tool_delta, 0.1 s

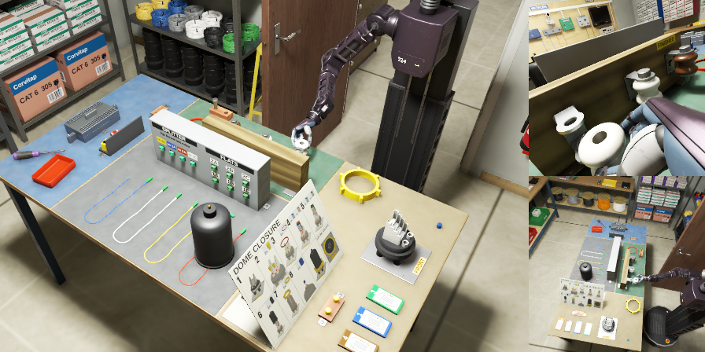R 145 1249 1457, -1 54 -84, -100 0 1, 24, tips 12 13 104, 12 60 105, 5 38 53, -8 36 47, -18 35 43. Base. Camera 1331, 0 70 72, 100 0 0

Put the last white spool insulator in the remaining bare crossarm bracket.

R509504515500504500485t503518497i503483496m500500500r500499500l501499501 B500500500
